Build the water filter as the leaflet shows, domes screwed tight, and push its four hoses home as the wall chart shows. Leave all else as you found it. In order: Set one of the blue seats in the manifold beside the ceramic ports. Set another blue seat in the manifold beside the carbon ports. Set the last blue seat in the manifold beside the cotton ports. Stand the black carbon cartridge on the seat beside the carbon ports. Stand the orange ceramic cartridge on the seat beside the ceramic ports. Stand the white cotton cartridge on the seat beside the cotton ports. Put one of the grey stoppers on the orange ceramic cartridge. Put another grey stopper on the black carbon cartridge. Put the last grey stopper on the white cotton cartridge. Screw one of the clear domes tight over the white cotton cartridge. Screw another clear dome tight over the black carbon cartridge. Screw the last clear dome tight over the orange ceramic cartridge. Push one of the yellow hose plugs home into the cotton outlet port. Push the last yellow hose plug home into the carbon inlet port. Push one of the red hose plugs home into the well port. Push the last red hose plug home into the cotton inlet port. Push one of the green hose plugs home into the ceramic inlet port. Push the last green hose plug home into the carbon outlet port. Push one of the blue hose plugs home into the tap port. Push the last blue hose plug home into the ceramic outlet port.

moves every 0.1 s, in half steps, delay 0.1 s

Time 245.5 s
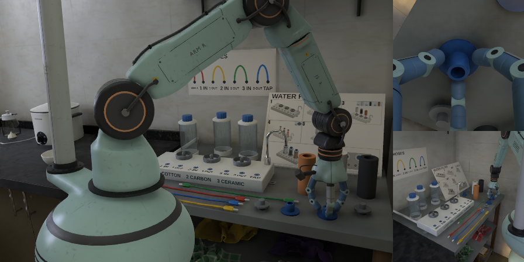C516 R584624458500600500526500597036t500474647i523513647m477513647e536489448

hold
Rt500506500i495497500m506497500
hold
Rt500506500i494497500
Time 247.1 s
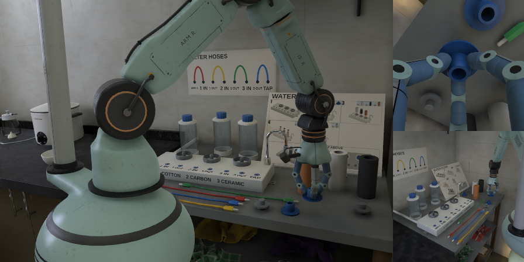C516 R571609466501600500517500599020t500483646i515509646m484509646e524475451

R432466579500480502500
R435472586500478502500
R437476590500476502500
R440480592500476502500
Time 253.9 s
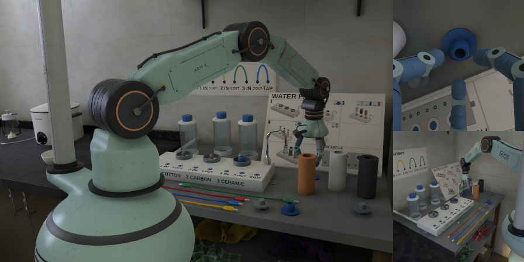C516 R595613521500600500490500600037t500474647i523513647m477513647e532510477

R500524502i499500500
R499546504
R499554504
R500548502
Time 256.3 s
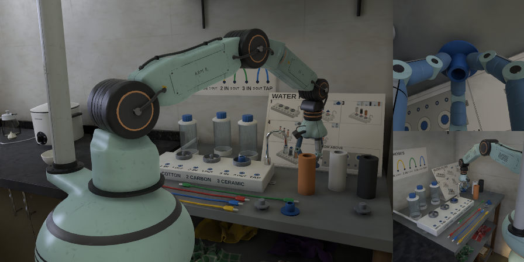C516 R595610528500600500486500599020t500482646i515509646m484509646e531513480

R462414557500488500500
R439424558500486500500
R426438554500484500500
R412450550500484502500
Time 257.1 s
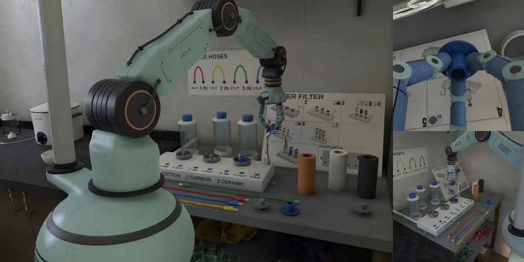C516 R562587549501600500463500593020t500482646i515509646m484509646e510490487

R389502527500484502500
R388510522500482502500
R389518516500484502500
R392528509500486502500
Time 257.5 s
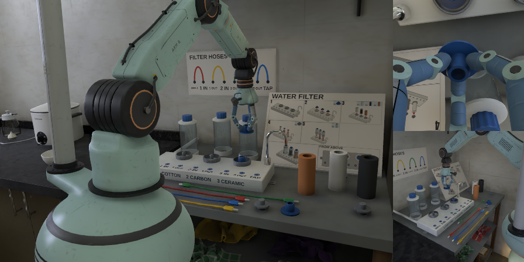C516 R537589554501600500452500588020t500482646i515509646m484509646e499483489

R394536503500486500500
R400544496500486500500
R409550487500488502500
R428548484500492502500
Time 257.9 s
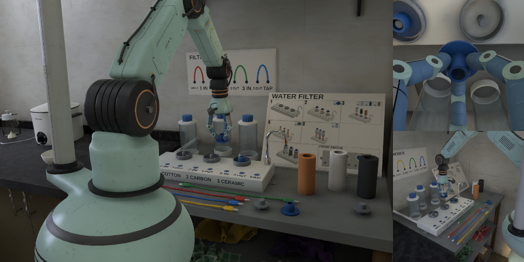C516 R515598553501600500443501582020t500482646i515509646m484509646e490480491

R452538483
R475522488500498502500
Rt500512494i486490492m515492492
hold
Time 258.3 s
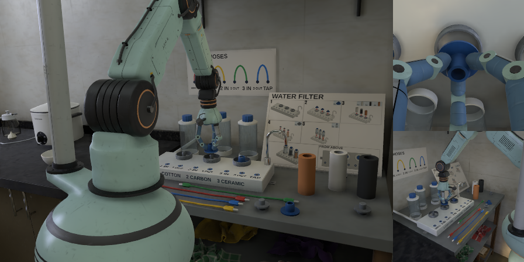C516 R509604550500600500442500581020t500482646i515509646m484509646e488480492

hold
R500508500500500498500
R500518500498500498500
R500526500498500498500
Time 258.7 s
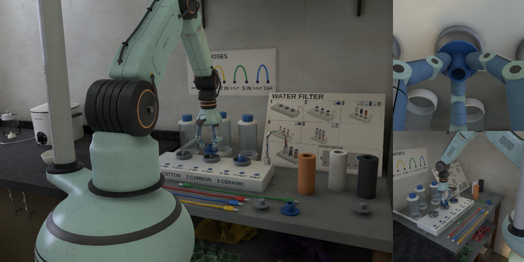C516 R509605550501600499442501581020t500482646i515509646m484509646e488481493

R500532500
R500534500
R500534500
R502522500
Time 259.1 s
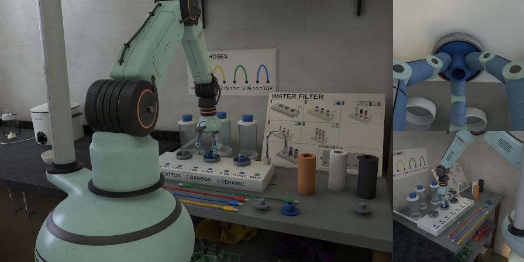C516 R509612550501600499442502581020t500482646i515509646m484509646e488484495

R500508500
hold
hold
Rt500510495i489493494m512494494
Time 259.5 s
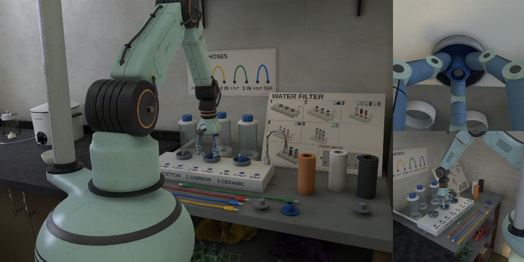C516 R509613550501600499442502581020t500482646i515508646m484509646e489486497

Rt500503498i496498498m504498498
Rt500499500i501501500m499501500
Rt500497500i503502500m497502500
Rt500495500i505503500m496503500
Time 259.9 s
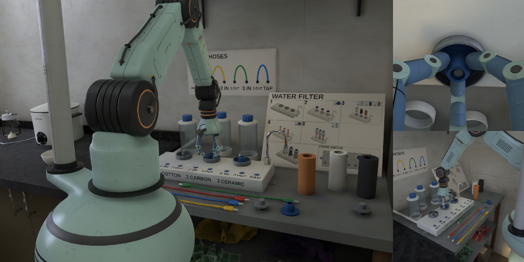C516 R509613550501600499442502581022t500480646i516509646m483509646e489486496

Rt500493500i508505501m493504501
Rt500492500i509505501m492505501
Rt500492501i510506502m492506501
R500502500t500491502i511507503m491507502
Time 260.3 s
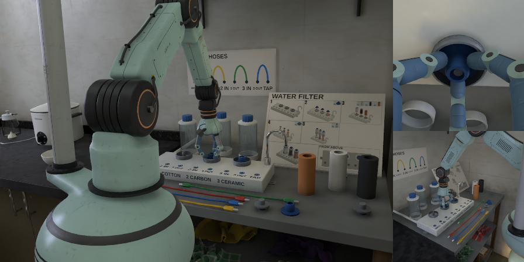C516 R509613550501600499442501581027t500477644i518510644m481510644e489486496

Rt500491503i512507504m491507503
R500498500t500490503i512508504m490508504
R500476498i513509504m489508504
R503456494t500490504i512508504m490508504
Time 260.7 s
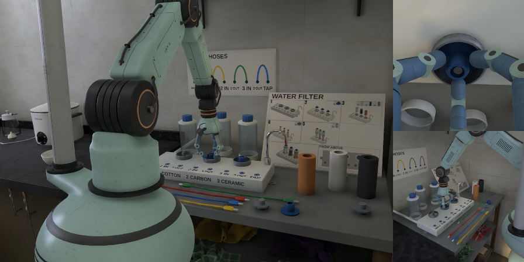C516 R509611550501600499442501581041t500472646i525514647m475515647e489484495

R513444478500504500500t500495501i505503501m496503501
R526444457500510500500t500507498i490494497m509494497
R542458431500516500500t500507498i493496498m506495498
R553474411500520500500t500507498i493496497m507495497
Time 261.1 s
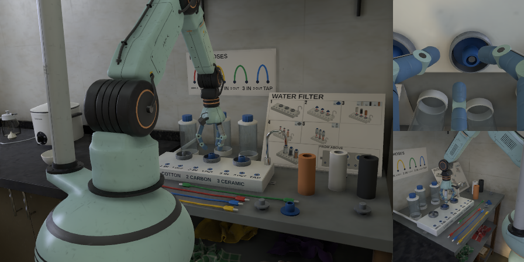C516 R515600541502600500447501585039t500472646i524514646m477514646e490475486

R558488403500524502500t500499500i500499500m500499500
R561498400498526502500t500504499i494496498m506497498
R561506400498528500500t500498501i502501501m498501501
R561512400500528500500t500504499i496498499m504498499
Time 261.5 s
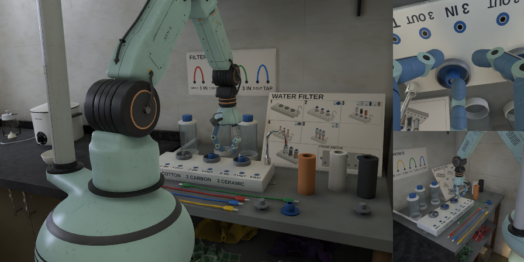C516 R527599520501600500465501594032t500475646i520512645m480512645e496469476

R561514402500528500500t500499501i503502502m497501502
R560518404498530500500m498501501
R561522402498530500500t500498501i502501501
R559524401500528500500
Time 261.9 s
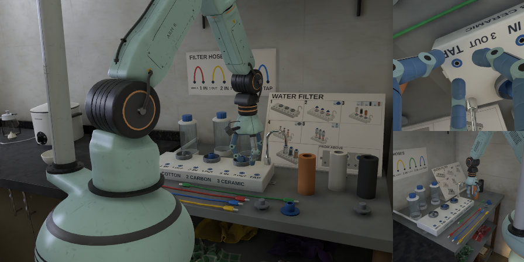C516 R541603499500600500486500599036t500474647i523513647m478513647e505468467

R559526401500526498500
R559528401498526498500
R558528405498524500500
R555528409498520500500
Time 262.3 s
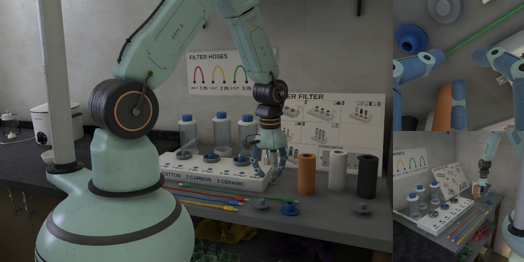C516 R552608480500600500503500600036t500474647i522513647m477513647e513469460

R545524426498514500500
R532518448498510498500
R516510472
hold
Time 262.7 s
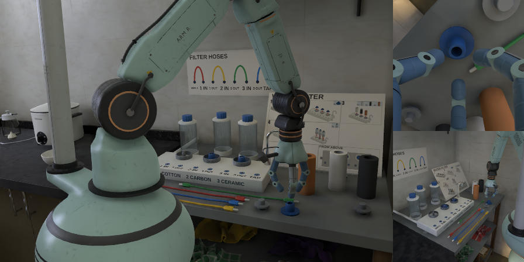C516 R561613466500600500513500599036t500474647i522513647m477513647e521473453

R500500500500500500500
hold
hold
R498524502
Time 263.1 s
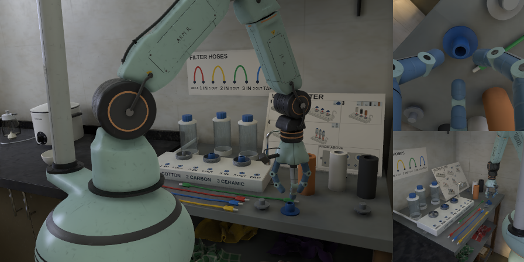C516 R561613466500600500513500599036t500474647i522513647m477513647e522473452

R495546503
R497552504
R500546502
R500528500
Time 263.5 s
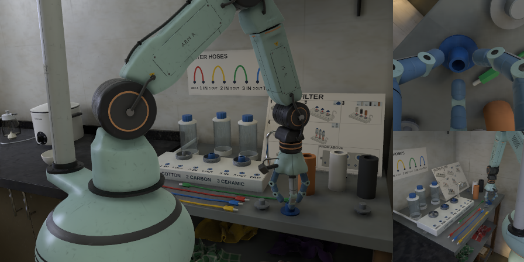C516 R560623466500600500513500599036t500474647i523513647m477513647e527480455

R500510500
hold
hold
Rt500505500i496498500m504498500
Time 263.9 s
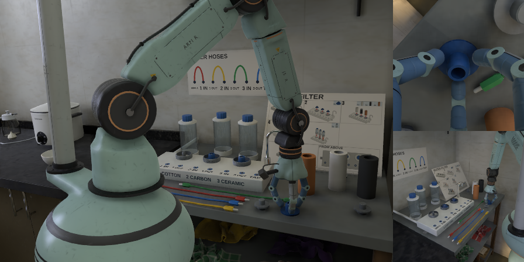C516 R560624466500600500513500599036t500474647i523513647m477513647e528481455

hold
Rt500505500i496498500m504498500
Rt500505500i496497500m504497500
Rt500505500i496497500m504497500
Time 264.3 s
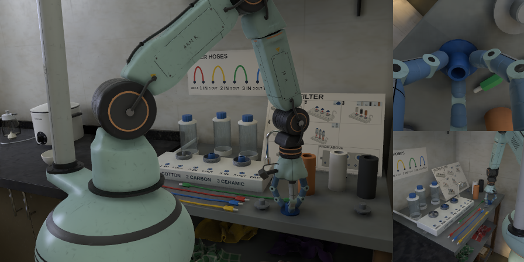C516 R560624466500600500513500599026t500480647i518511647m481511647e528481455

Rt500505500i496497500m504497500
Rt500501499i499499499m501499499
Rt500506497i493496496m507496496
Rt500510495i487493493m513493493
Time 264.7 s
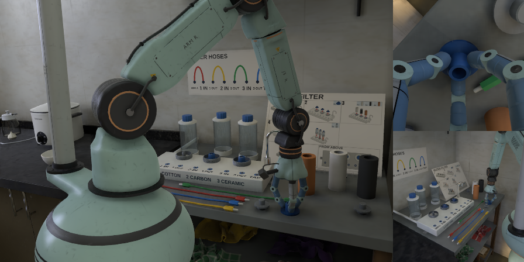C516 R560624466500600500513500599022t500482647i517509647m483509647e528481455

Rt500513494i483491491m517491491
R498486502
R495464507500498500500
R482444524500492500500i485491492
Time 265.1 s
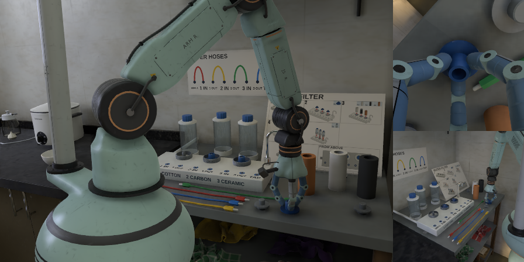C516 R560620467500600500513500599020t500483646i516509646m484509646e526479455

R463434543500486500500
R448436563500484500500
R441446576500482502500
R436458582500478502500
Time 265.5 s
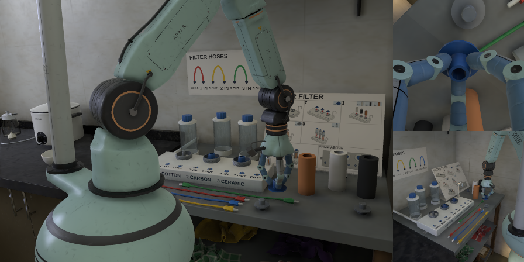C516 R550607479501600500501500600020t500483646i516509646m484509646e513469459

R433466585500476502500
R431472587500474502500
R431478589502474500500
R429484587502474500500
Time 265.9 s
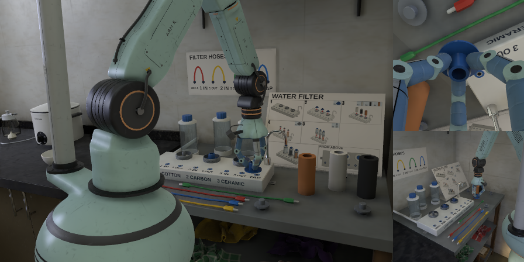C516 R535601498501600500482501598020t500483646i516509646m484509646e501465466

R429486589502472502500
R431488589500472502500
R431492589500472502500
R428496591502472502500
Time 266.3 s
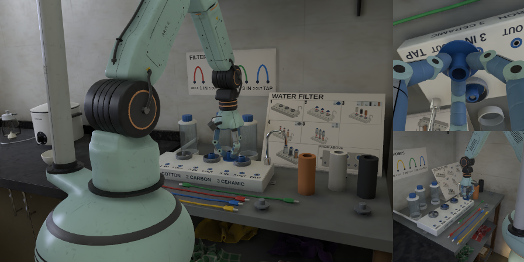C516 R520598517501600499462501593020t500483646i516509646m484509646e492465474

R429498589502472500500
R429500589502472500500
R428502591502474502500
R429506589502476502500
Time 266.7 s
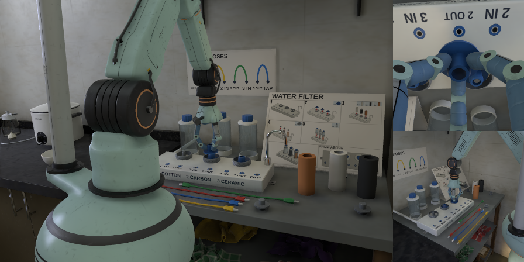C516 R504598536501600500444501583020t500483646i516509646m484509646e485469483

R431508589502476500500
R431512587500478500500
R431516585500482502500
R441520574502484502500
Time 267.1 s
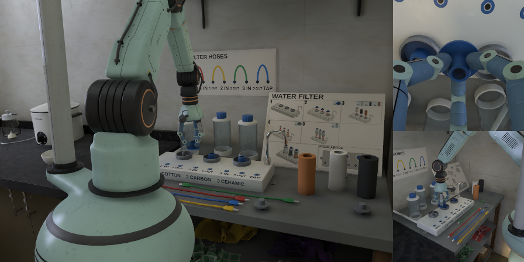C516 R491600553501600499433501574020t500483646i516509646m484509646e479475491

R456520556502490500500
R473516533502494500500
R488508514
hold
